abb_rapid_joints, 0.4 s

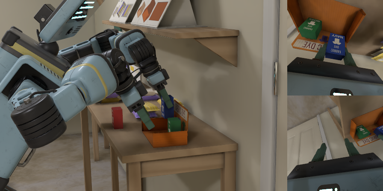R joints -5 89 65 142 90 -79 59, 414 -333 129, 52 16 -84, 4 98 21, 60. L joints 144 3 -94 89 83 -84 84, 550 -68 115, 42 -2 -91, 5 100 0, 49. Torso joints 270. Base. Camera 116 -1609 461, 22 96 -20, 97 -23 -3
T_ROB_R: MoveAbsJ [-4.9,88.8,64.7,142.2,89.5,-78.8,59.0], vmax, fine, tool0;
T_ROB_R: g_MoveTo 60.0;
T_ROB_L: MoveAbsJ [143.8,3.1,-94.5,88.8,83.5,-83.8,84.0], vmax, fine, tool0;
T_ROB_L: g_MoveTo 49.2;
Set_torso [270.2];
Set_base [0.0,0.0,0.0];

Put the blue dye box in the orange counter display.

T_ROB_L: MoveAbsJ [139.3,3.1,-97.4,90.8,78.6,-81.1,87.0], vmax, fine, tool0;
T_ROB_L: g_MoveTo 43.4;
